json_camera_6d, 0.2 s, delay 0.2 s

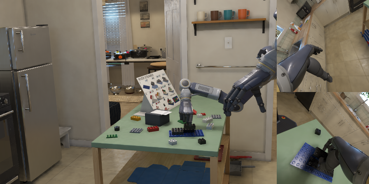R 284 189 1835, 4 98 20, -7 20 -98, 17, tips 16 23 108, 17 64 110, 6 45 63, -10 43 56, -22 42 51. L 343 59 1063, 5 98 21, 100 -6 2, 96, tips 15 12 123, 21 -106 124, 4 -106 125, -13 -107 122, -28 -104 102. Base. Camera 1426, -5 -98 -20
{"right": {"position": [0.284, 0.189, 1.835], "rotation": [0.996, -0.027, -0.080, -0.073, 0.203, -0.977], "gripper": 0.017, "thumb": [0.016, 0.023, 0.108], "index": [0.017, 0.064, 0.110], "middle": [0.006, 0.045, 0.063], "ring": [-0.010, 0.043, 0.056], "little": [-0.022, 0.042, 0.051]}, "left": {"position": [0.343, 0.059, 1.063], "rotation": [-0.033, -0.204, 0.978, 0.998, -0.057, 0.022], "gripper": 0.096, "thumb": [0.015, 0.012, 0.123], "index": [0.021, -0.106, 0.124], "middle": [0.004, -0.106, 0.125], "ring": [-0.013, -0.107, 0.122], "little": [-0.028, -0.104, 0.102]}, "base": [0.000, 0.000, 0.000]}

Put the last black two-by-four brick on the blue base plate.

{"right": {"position": [0.285, 0.194, 1.836], "rotation": [0.997, -0.030, -0.072, -0.064, 0.205, -0.977], "gripper": 0.002, "thumb": [0.015, 0.028, 0.104], "index": [0.020, 0.053, 0.104], "middle": [0.006, 0.045, 0.063], "ring": [-0.010, 0.043, 0.056], "little": [-0.022, 0.042, 0.051]}, "left": {"position": [0.343, 0.059, 1.063], "rotation": [-0.034, -0.205, 0.978, 0.998, -0.057, 0.022], "gripper": 0.096, "thumb": [0.015, 0.012, 0.123], "index": [0.021, -0.106, 0.124], "middle": [0.004, -0.106, 0.125], "ring": [-0.013, -0.107, 0.122], "little": [-0.028, -0.104, 0.102]}, "base": [0.000, 0.000, 0.000]}
